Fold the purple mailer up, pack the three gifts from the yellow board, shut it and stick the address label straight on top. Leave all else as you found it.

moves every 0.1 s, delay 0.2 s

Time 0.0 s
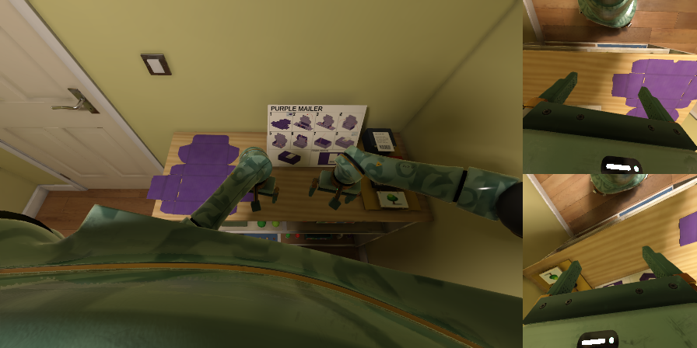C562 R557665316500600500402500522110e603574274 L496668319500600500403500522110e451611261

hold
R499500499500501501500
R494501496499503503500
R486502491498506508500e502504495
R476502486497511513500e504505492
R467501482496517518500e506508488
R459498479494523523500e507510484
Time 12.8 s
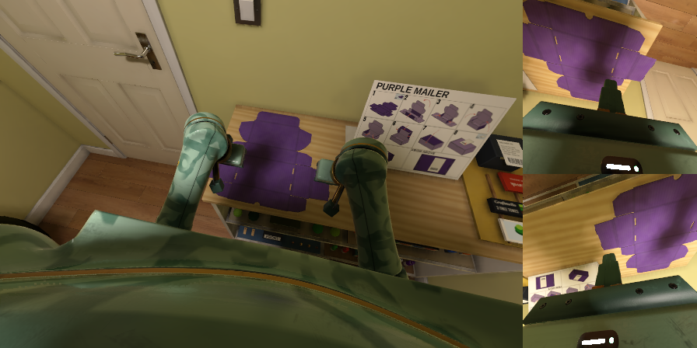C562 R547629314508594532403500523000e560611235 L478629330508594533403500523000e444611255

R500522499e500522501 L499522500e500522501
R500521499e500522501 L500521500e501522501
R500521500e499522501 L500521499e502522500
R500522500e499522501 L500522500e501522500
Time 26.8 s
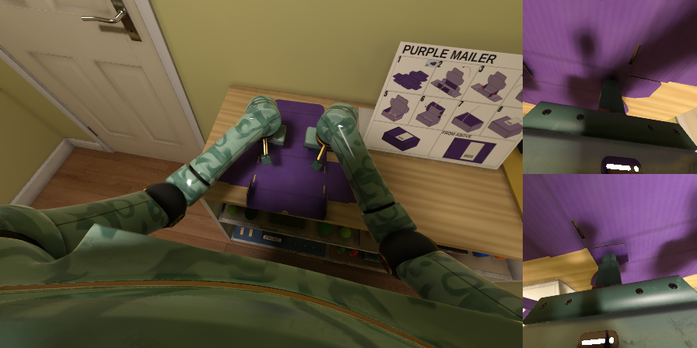C562 R546640347507594533402500521000e566601262 L504641355507594534402500520000e449601287

L448500510
L452503510
L469508506
L489510502
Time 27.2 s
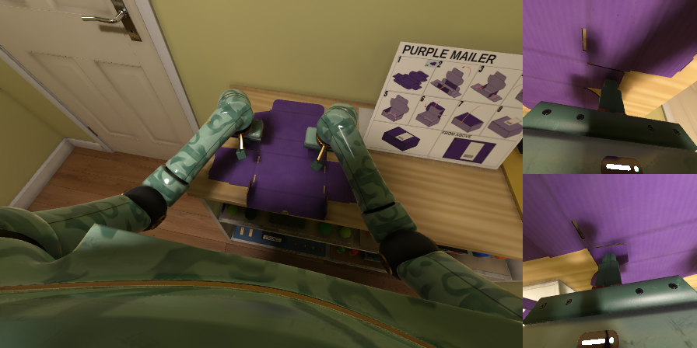C562 R547640347508594533402500521000e566601262 L486640359507594533402500520000e439602286

L505508499
L513503498
L513500498
L511497498
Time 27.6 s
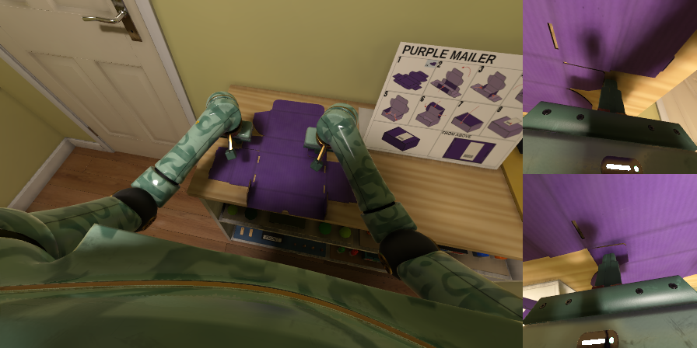C562 R547640347508594533402501521000e566601262 L482642360506594534402499520000e433603285

L510492498
L510486498
L512480498e506498505
L517477497
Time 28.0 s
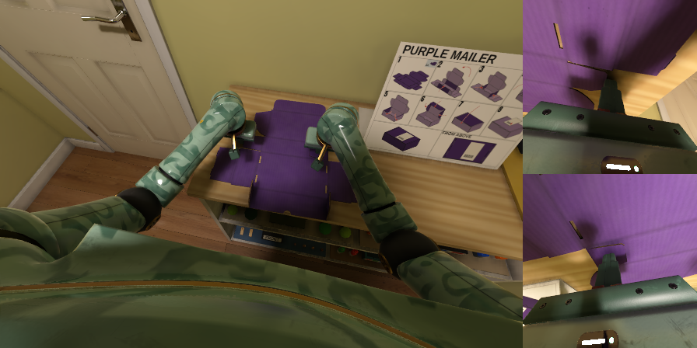C562 R547640347508594533402501521000e566601262 L483640359505594533402499520000e435603285

L525478496
L531482495
L536492494
L536502493
